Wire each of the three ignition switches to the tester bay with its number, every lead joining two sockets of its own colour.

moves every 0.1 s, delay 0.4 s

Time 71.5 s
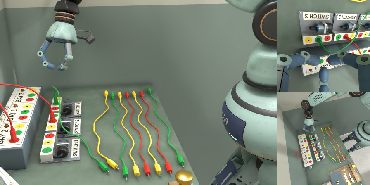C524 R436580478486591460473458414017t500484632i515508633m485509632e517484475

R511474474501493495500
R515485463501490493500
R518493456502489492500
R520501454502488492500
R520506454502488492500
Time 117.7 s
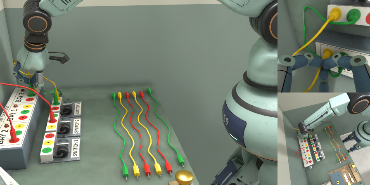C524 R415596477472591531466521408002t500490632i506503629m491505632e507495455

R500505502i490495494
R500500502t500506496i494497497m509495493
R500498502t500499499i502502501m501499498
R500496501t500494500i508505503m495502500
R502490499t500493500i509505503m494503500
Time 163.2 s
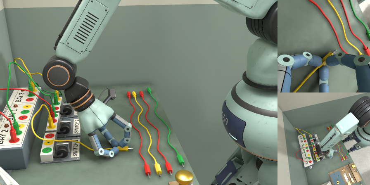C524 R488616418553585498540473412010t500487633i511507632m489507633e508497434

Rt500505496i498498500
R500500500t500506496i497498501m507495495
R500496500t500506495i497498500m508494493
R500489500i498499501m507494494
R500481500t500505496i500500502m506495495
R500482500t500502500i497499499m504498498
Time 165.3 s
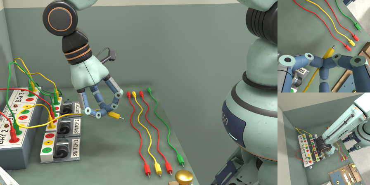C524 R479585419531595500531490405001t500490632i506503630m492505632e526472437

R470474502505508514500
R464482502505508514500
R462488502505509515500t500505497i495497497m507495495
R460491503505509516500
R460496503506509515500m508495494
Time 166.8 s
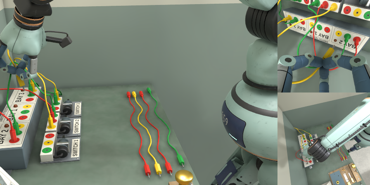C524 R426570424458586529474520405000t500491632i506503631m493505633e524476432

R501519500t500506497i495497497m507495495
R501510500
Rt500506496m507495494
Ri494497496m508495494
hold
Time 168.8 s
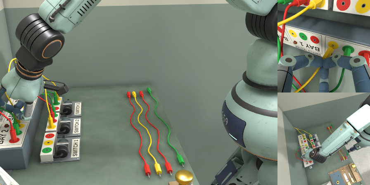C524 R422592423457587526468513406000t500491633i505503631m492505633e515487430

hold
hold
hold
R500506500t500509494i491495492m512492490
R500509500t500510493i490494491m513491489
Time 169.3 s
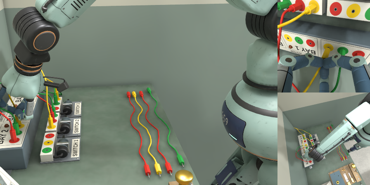C524 R423593422462590522469510405000t500491633i505503631m492506633e515487431

R500512501
R499513501
R499512500
R499510499
R500510501
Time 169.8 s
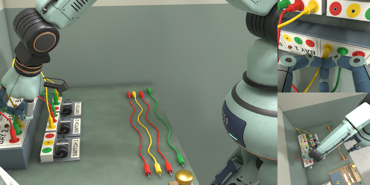C524 R423594422461590522469509405000t500491632i505503631m492506633e515488431

hold
R500510502
hold
hold
R500504501t500509494i491495493m512492491
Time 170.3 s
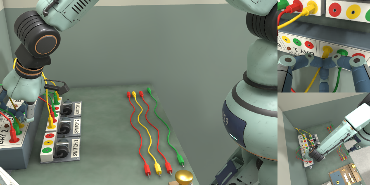C524 R424594422461590522469509405000t500491632i505503630m492505632e514488431

R500500501t500502498i498499498m505496496
R499498501t500495500i506504501m497501499
R500495501t500493500i509506502m493503500
R503489499t500493501i508505502m492503501
R507483497m493503501
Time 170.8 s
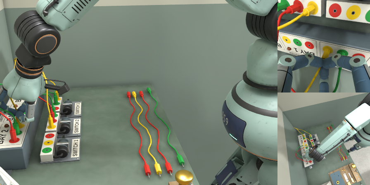C524 R424594422462590522469510405000t500491632i505503631m492505632e515488431

R512474493t500499500m498501500
R516466490
R519468490
R519473493
R522470492500500499500m501500500
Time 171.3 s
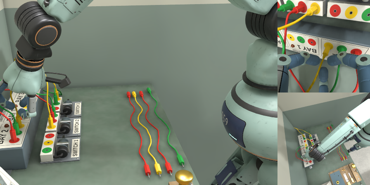C524 R426587421462590522469509405018t500483633i514508632m485509632e519482431

R527464492
R529464495
R530466500501501498500t500496500i504502500m496502500
R527475514502503495500
R524484527502505492500
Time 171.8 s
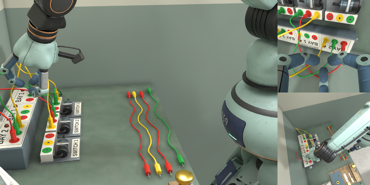C524 R438569416462590521469509405017t500483632i514508633m485509632e531469432

R522491538503506491500
R521496543504506490500
R521504545504506490500
R520511543504506491500
R520518542504506491500
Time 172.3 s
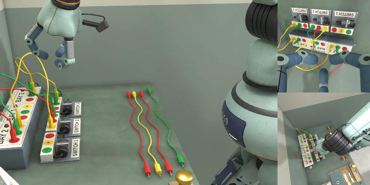C524 R453556427472592526465516408025t500479632i518510633m482510632e543459438

R519523540504506491500
R519526540504506491500
R519526540503506491500
R519526540503506491500
R520526540504506491500
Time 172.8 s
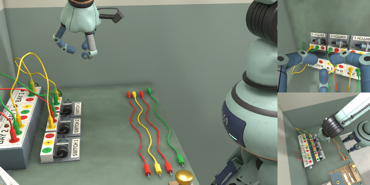C524 R465563451491593535459529414026t500479632i518510633m482511632e542459444

R519526539504505492500
R518527538504505492500
R518528536503505492500
R516529533503505493500
R514530528503504494500
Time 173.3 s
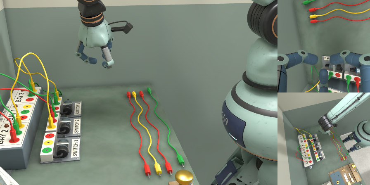C524 R476579475512590541455542421026t500479632i518510633m482511632e534464450

R512530524502503495500
R509525520502502496500
R507519515502502497500
R504511508
hold
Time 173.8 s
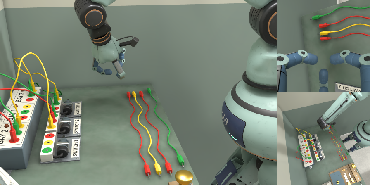C524 R484595492526586544455551427026t500479632i518510633m482511632e523473457

hold
hold
R505509507500503500500t500497500i503502500m498501500
R510518515500506500500
R513525520500508500500m498501500
R514526520500508500500
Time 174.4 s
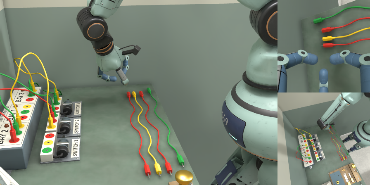C524 R485599495528585545455553428026t500479632i518510633m482511632e520477459

R510523515500506500500
R506519509
R503514504
R501509501
R499505499500496500500
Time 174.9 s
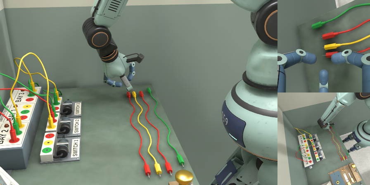C524 R492611504534585541446553435031t500476632i521512633m479512632e515485466

R497503498500492500500
R495501498500487500500
R493500497500484500500t500506500i496498500m504498500
R493500496500482501500
R494500496500482500500t500504500i496498500m504498500
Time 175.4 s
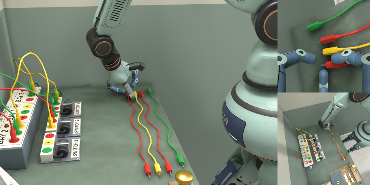C524 R492616505533585542449553433031t500476632i521512632m479512632e513487466

R494500497500483500500t500500499i498500499m502499499
R495500497500483500500t500502498i496498497m504497497
R496500496500482500500t500499500i498499499m502499499
R496501495500482500500t500502499i496498498m504498498
R497501496500483500500t500504498i494496497m507496497
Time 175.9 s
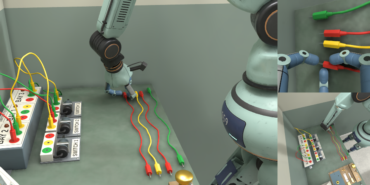C524 R488616503518585550472553420022t500482632i517509632m483510632e514485463

R499500497500483500500t500500501i501500501m500500501
R500500497500485500500i502502503m498502502
R500500496499488501500t500496502i504504503m495504502
R501501493499493501500t500497501m496503502
R503501490500498500500m498501501
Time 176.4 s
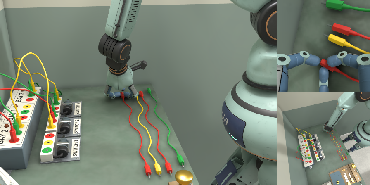C524 R486616501501585553500553415014t500485630i513506630m487507630e516482461

R502501492
hold
hold
R500500501m500501500
Rt500506500i496498500m504498500
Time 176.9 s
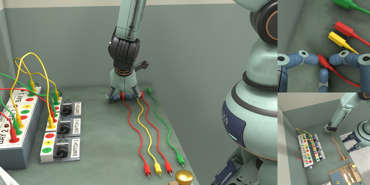C524 R486616498493585552512553416023t500480632i517510633m483509633e517481459

R500501500t500505500
R500502499t500505500i496498500m504498500
R500503499t500499500i496498500m505498500
Ri496498500m504498500
R500504500i496497500m504497500
Rt500499501i496497500m500500499
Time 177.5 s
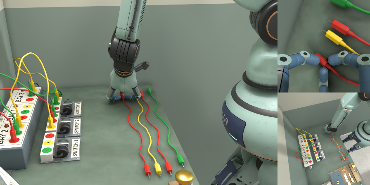C524 R486616497493585552512553416015t500484632i514508633m486508633e517481459

Rt500501500i497499498m503499498
Rt500504499i496499496m506499496
R500500501
R500495501t500503499m505498497
R500486501i496498498
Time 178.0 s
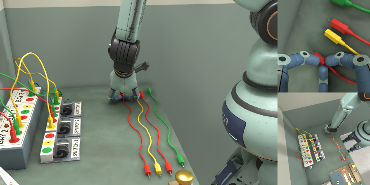C524 R486617497493585552512553416012t500483632i510505633m488505633e516481459

R500480500t500501500m504498498
R501486500m503499498
R500495500m504499498
Rt500502500i494497497m506497497
Rt500503499i493497496m507497496
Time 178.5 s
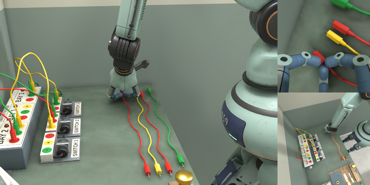C524 R486613497493585552512553416007t500486631i509505631m491505631e520477459

Rm507497496
R497498500499500500500t500503499i492497495m508497495
R488493500495502500500
R478486501491504501500
R470481501487505502500t500502500i491497495m509497495
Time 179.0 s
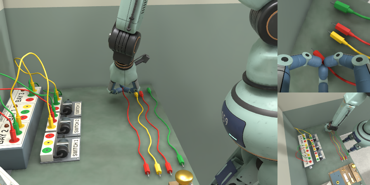C524 R486610497493585552512553416005t500488630i509504632m491504632e521476458

R465479501485506502500
R462477501484506502500
R462478500484506502500
R462478500483507503500t500502500i490497494m510497494
R462478500483507503500t500503499i489497493m511497493
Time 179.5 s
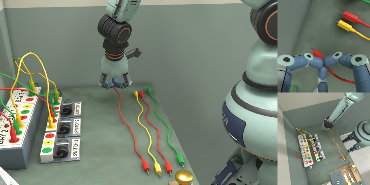C524 R476604497494592539505539408002t500491629i509502632m491502632e524473462

R462477500483506503500i488496492m512496492
R462477499483506502500t500504498i487496491
R463479499483506502500m513495491
R468482495483506503500
R477488486483507503500
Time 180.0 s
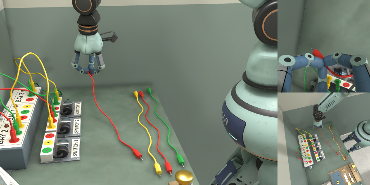C524 R454591495494599510492509401001t500491630i509502633m491502633e522476469

R487494476483507503500
R497503467484506503500
R501508460483507502500
R501511458483507502500
R499514460484506502500
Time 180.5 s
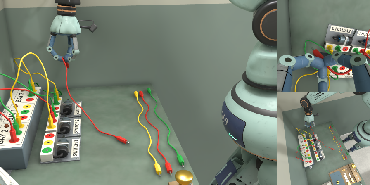C524 R438582490490597479481477405001t500492630i509502633m492502633e517484475

R499518465486505502500
R499521474490504502500
R499525485494503501500
R500525493497501500500
R500519497
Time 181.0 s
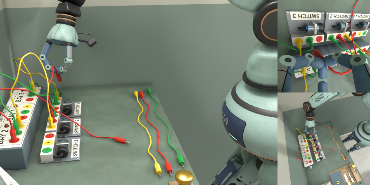C524 R437588466482585451471448420001t500492630i509502633m492502633e516485473

R501512499499500500500
R501506500
hold
hold
R496501501501500502500
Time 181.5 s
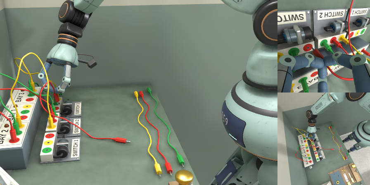C524 R437598461480582446469443424001t500492630i509502633m492502633e512491474

R493502502502499504500
R493503501
R494504500
R495504499500500501500
R497504498501500501500
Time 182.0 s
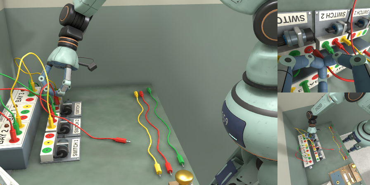C524 R436599462479582446470442424001t500492630i509502633m492502633e512492474

R499503499502500500500i487495491
R501502501503500498500t500504498
R502502504507500497500
R503502505510500496500
R503502504509500496500
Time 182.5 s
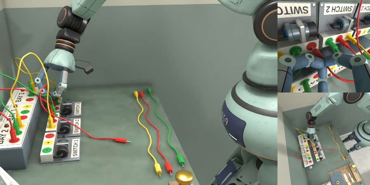C524 R434601461477582448472443423001t500492630i508503633m492502633e510494473

R502503504507500497500
R501503502504500498500
hold
hold
hold
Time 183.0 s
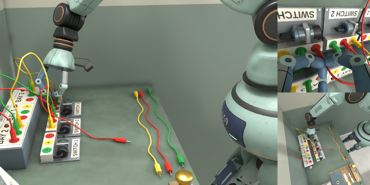C524 R435602463482589459470455416001t500492631i509502633m492502633e511492470

R500505501t500506496i485494489m515494489
R500510500i484494488m516494488
R500512500
R500513499i484493488
R500511499
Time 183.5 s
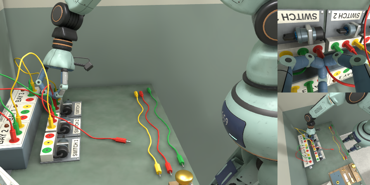C524 R435602464483590461469458415001t500492631i509502633m492502633e511492470

R501510500
R500510500
R499510500
hold
hold
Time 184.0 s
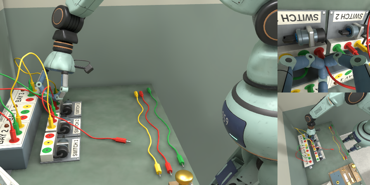C524 R435604464482590461469457415001t500493630i509504633m491503633e510493470

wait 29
R499504500
R499499500t500503498i487494491m513494490
R498498500t500497500i495499495m505499495
R499496500t500492502i503504499m496504499
R501490503t500492503i505506500m494506500
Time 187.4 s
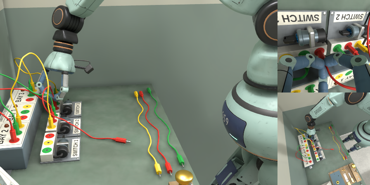C524 R435604464483591461469458415001t500493630i509504633m491503633e510493470

R503482507i506506500m493507500
R506473513m496503501
R509467516t500499500i502501500m499501500
R511467514
R514469510i499499500
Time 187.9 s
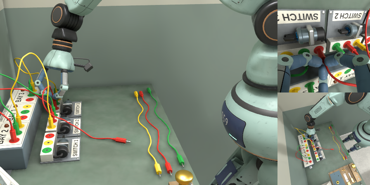C524 R435600465483591461469458415014t500485633i513508633m487507632e512490470

R518465509
R521458510
R524454511
R524454510
R522461503500497497500
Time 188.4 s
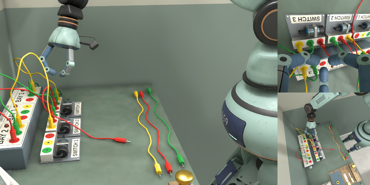C524 R441584472483591461469458415017t500484633i515508632m486508632e521478472

R520470493501494495500
R517481481502490492500
R516491471502487490500
R514504466502486489500
R513515464502486488500
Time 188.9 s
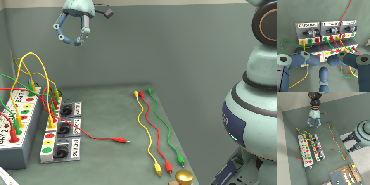C524 R453560476485591461470459414017t500484633i514508632m486508632e535465469

R513527464502486488500
R514535464501486489500
R515538464501486489500
R514538465502486489500
R513539467502486489500
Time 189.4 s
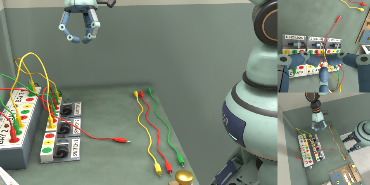C524 R464563457515593466487468406017t500484633i514508632m486508632e531467462

R512539470502488491500
R510539474502490492500
R509539478501491493500
R507533483500494495500
R505525488500496497500
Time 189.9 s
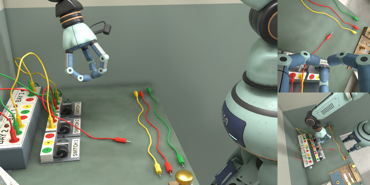C524 R473584439541588477506473404017t500484633i514508632m486508632e518479452

R503513494
R501504498500499500500
hold
hold
R508510498
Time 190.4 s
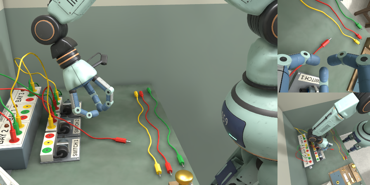C524 R476599431551585483514473405017t500484633i514508632m486508632e510490447

R516520496500499500500
R520527494
R520528493
R514524495
R508519498
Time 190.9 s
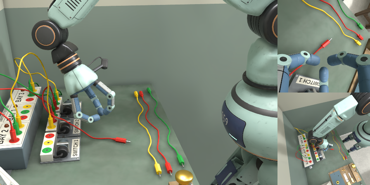C524 R480604431551585484515473405017t500484633i514508632m486508632e510490446

R504513499
R501508500
hold
R500501500
hold
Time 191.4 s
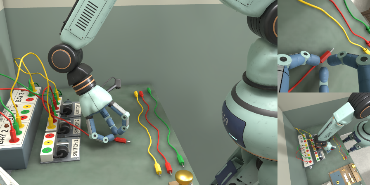C524 R487615429551585484515473405017t500484633i514508632m486508632e508494444

R500500500500499500500
hold
R500501500500500500500t500505500i496498500m504497500
hold
R500502500t500505500i496498500m504498500
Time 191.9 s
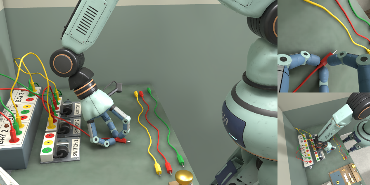C524 R487616429551585485516473405017t500484632i514508632m486508632e508495444

Rt500502500i501500500m500500499
R501503500t500502498i496498498m504498497
Rt500502497i495497497m505497496
Rt500502498
R500500500i496498499
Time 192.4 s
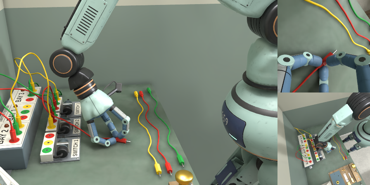C524 R487617429551585485516473405010t500488633i512507632m488507633e508495444

R500495500i498499500
R500486500i499499501
R501480500t500504497i499499500m505496497
R501485500t500503498i496498498m504497498
R500495500t500502499i497498499m503498499
Rt500503498i496498498m504497497
